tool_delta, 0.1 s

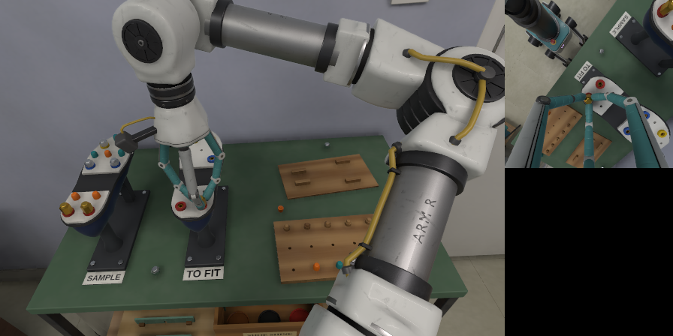R -119 408 374, 0 100 0, -17 0 99, 11, tips 0 -13 199, 10 6 199, -9 6 199. Base. Camera 590, -4 67 74, 100 6 0

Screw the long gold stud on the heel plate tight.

R501500500499500575508t500522491i475484487m527484486 B500500500
